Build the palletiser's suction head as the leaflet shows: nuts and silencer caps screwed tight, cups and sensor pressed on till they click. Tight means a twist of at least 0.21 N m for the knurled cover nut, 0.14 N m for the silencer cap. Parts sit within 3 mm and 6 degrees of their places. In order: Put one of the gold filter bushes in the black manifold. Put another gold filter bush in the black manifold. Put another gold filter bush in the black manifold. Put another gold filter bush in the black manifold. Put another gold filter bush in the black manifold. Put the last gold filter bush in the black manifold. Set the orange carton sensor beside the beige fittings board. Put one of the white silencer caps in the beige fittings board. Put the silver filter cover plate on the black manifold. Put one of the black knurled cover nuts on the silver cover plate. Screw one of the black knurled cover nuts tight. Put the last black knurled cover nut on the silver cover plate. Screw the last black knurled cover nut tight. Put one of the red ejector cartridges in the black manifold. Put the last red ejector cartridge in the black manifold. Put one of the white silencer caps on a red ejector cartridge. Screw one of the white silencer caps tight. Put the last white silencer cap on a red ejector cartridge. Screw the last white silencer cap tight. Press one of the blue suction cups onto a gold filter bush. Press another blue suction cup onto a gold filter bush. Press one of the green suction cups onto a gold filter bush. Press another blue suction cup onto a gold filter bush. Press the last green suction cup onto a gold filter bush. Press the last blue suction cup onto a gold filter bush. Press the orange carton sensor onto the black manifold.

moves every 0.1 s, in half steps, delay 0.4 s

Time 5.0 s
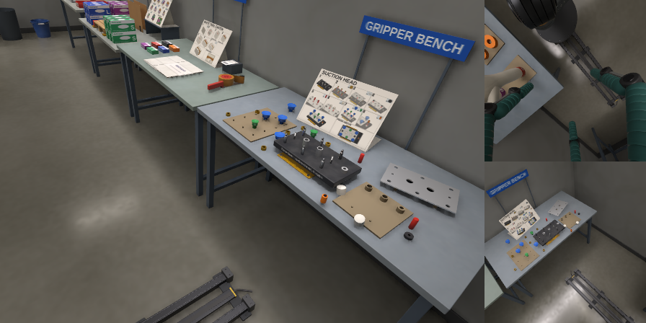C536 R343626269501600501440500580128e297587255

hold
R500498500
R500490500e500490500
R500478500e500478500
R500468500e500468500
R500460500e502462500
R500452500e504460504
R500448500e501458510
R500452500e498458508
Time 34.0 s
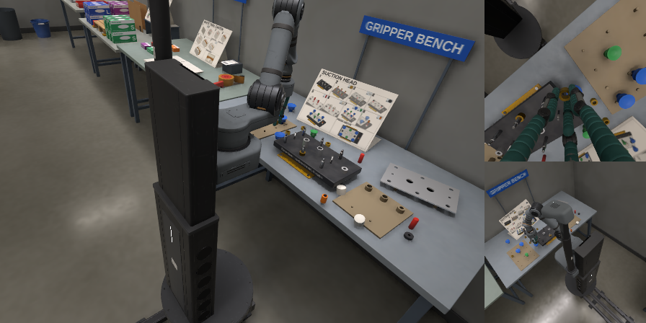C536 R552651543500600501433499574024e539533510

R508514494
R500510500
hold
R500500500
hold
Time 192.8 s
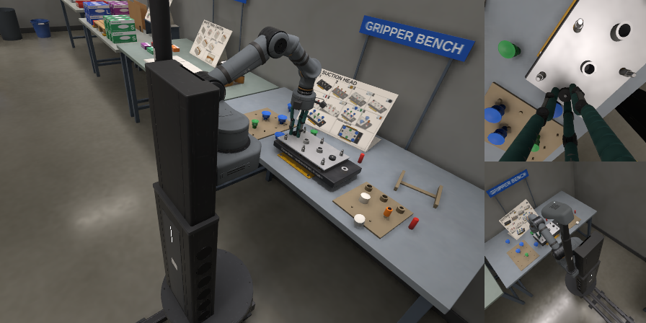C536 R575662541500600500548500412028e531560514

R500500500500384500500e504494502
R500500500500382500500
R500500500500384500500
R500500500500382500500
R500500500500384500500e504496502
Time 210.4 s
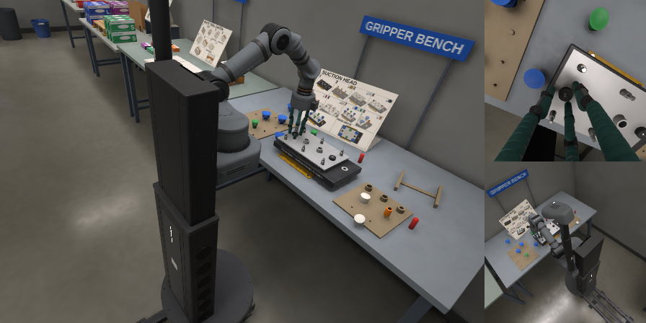C536 R575662540500600500595500532043e532557515

R573472482502500500500
R593492475502500498500
R601506473
R603514472502500498500
R605516472502500496500
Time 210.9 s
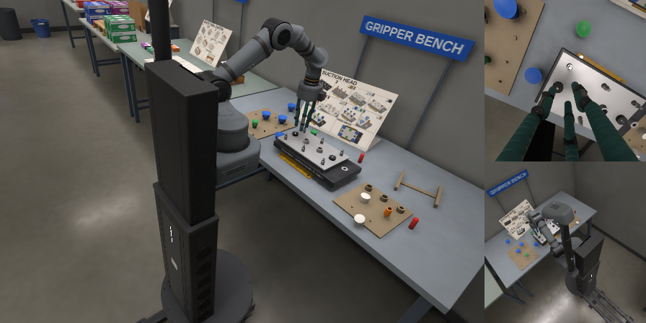C536 R581650539501600500595499532039e533553513

R605514472
R605514472504500496500
R605516472504500496500
R603514472
R603514474502500496500
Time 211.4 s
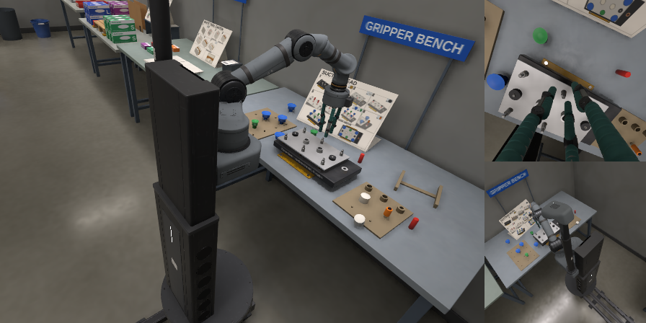C536 R609652531502600500595498532039e553559511

R603514474504500494500
R591516477
R571518484
R546520492502500496500
R522520499
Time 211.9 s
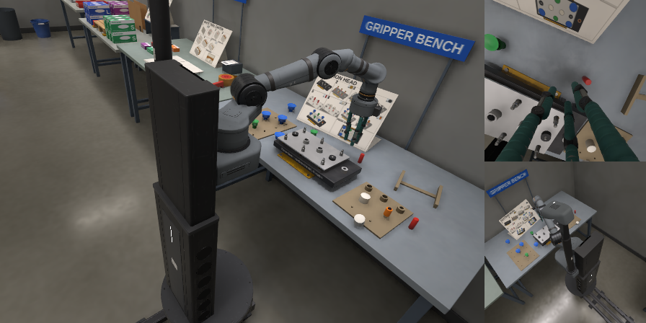C536 R638656523504600501595496532039e577571505

R504514504
hold
R502502500
hold
hold
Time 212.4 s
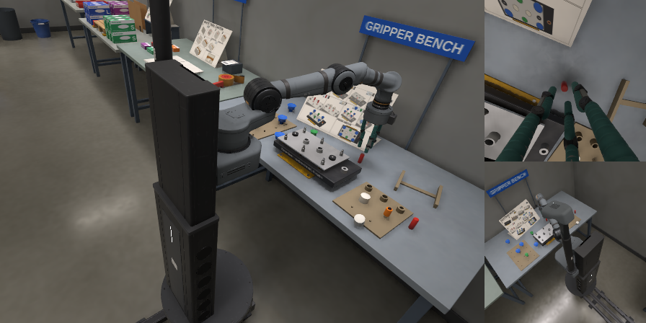C536 R651661520506600502595494532039e591582499

R500500502
hold
hold
R498514498500500502500
R498528496
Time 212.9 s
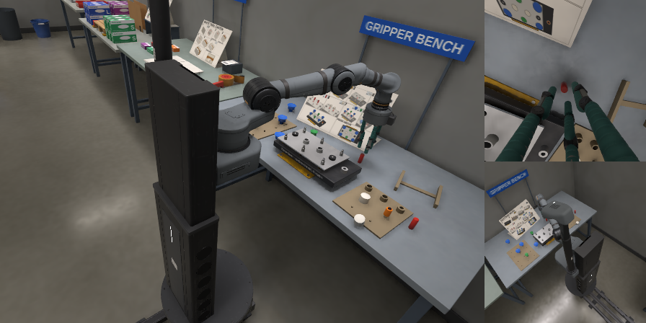C536 R651662520507600502595493532039e591582499

R500536496500500502500
R500534498
R500524500
R500516500
R502508500
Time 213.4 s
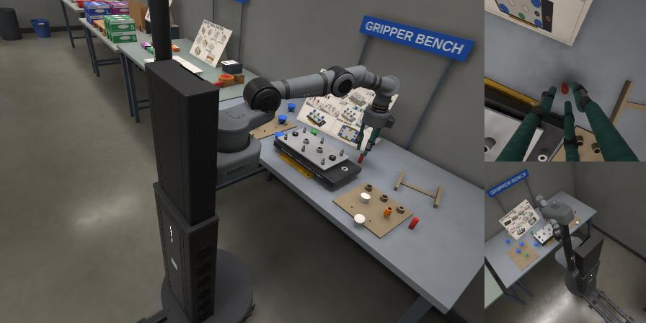C536 R651666519506600502595494532039e591584499

hold
R500500500
R498500500500500500472
hold
R500500500
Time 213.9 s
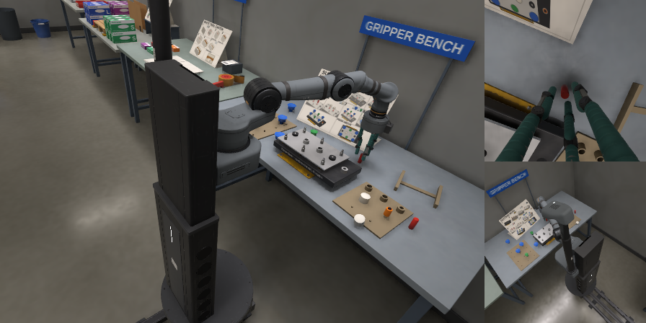C536 R651671519505600502595494532039e592588499

hold
hold
hold
hold
R500500500500500500493
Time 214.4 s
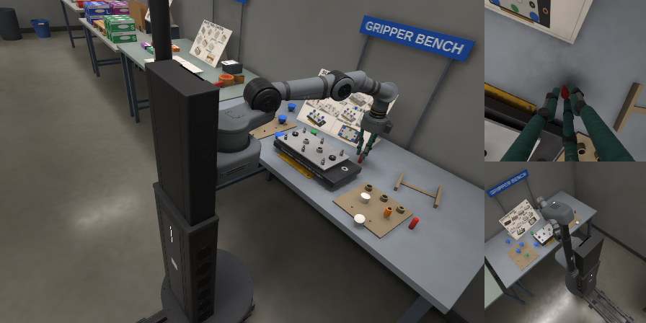C536 R651671519505600502595494532020e592588499

R500498500
R498482500
R496462498e496482502
R488446499
R480440499
R466438502498500502500
R450442505
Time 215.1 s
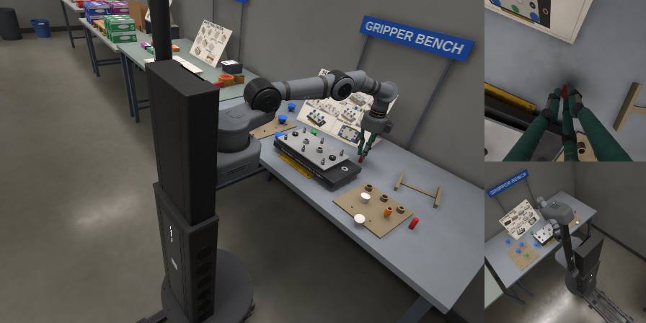C536 R651669519505600503595494532017e592587499

R428450508
R408458509496500504500
R398468511
R398476511496500504500
R396478512
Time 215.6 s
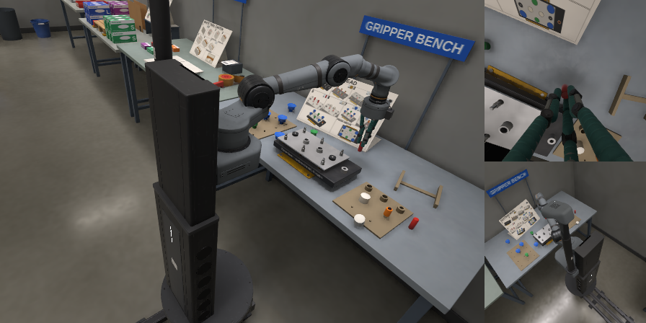C536 R644654519505600503595494532017e584574501

R394476512496500506500
R394476512
R398478511
R402482511498500504500
R410488511496500506500
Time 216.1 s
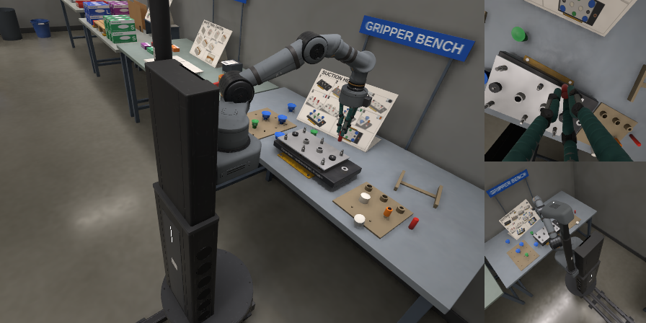C536 R617645522504600502595495532017e560557505

R434508510
R464528506
R484532503
R496522500
R500510500
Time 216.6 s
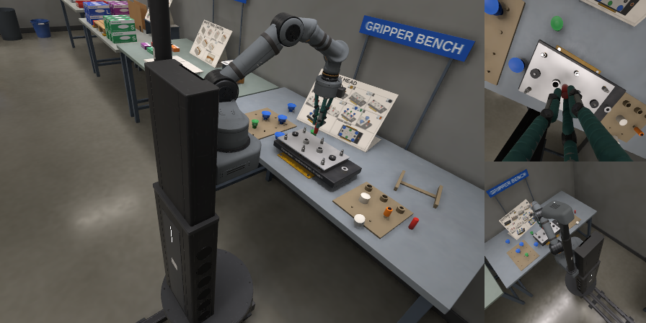C536 R590639526502600501595498532017e538546505

hold
hold
hold
hold
hold
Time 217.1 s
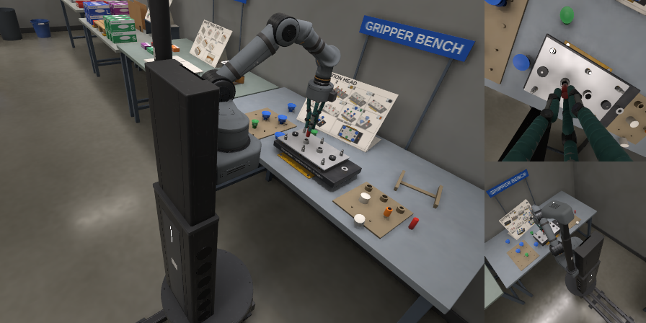C536 R586645526500600499595500532017e536547506

hold
R498510500
R498518500
R498520500
R498518500
R500516500
R500512500
R500506500
